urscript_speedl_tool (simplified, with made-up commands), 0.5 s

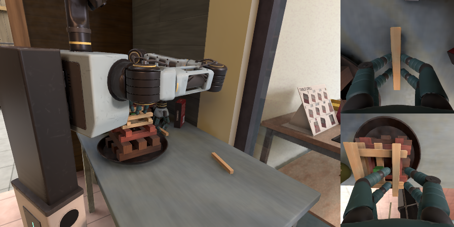R -128 256 788, 0 100 0, 58 0 -81, 28, tips 19 -21 131, 19 22 131, -19 22 131, -19 -22 131. L -36 449 1032, 0 100 0, 84 0 55, 12, tips 18 12 131, 19 -16 131, -19 -15 131, -19 13 131. Base. Camera 1321, 2 32 95, 100 -5 0

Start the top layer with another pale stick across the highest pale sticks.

right: speedl(in_tool([0.139, 0.147, 0.009, -0.01, 0.01, -0.67]), a=5)
right: rq_move(192)
right: set_thumb([0.000, 0.000, 0.000])
right: set_index([0.000, 0.000, 0.000])
right: set_middle([0.000, 0.000, 0.000])
right: set_ring([0.000, 0.000, 0.000])
left: speedl(in_tool([-0.017, -0.041, -0.210, 0.00, 0.00, -0.02]), a=5)
left: rq_move(255)
left: set_thumb([0.000, -0.004, -0.004])
left: set_index([0.000, 0.005, -0.006])
left: set_middle([0.000, 0.006, -0.008])
left: set_ring([0.000, -0.005, -0.007])
set_base([0.000, 0.000, 0.000])
